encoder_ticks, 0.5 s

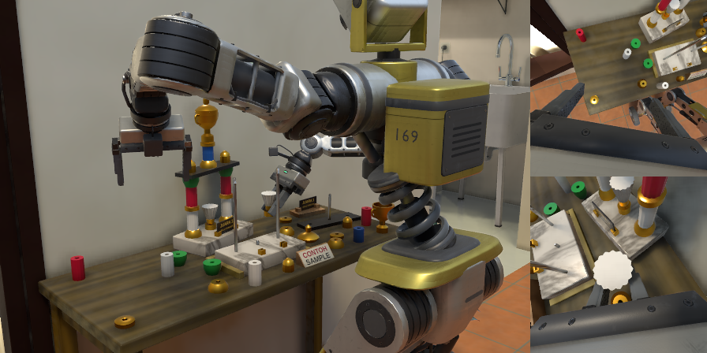R joints 44 41 -58 88 84 -57 -46, 493 -113 75, 17 61 -77, 97 -25 1, 28. L joints 46 115 -45 137 105 -55 -2, 317 341 276, 37 -20 -91, -48 -88 0, 110. Torso joints 366. Base. Camera -617 893 532, 72 -65 -24, -67 -74 -1
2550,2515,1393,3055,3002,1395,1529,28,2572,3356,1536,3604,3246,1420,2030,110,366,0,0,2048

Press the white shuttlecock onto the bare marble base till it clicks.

2363,2647,1401,3459,2573,1456,2131,18,2572,3356,1536,3604,3245,1420,2030,110,366,0,0,2048
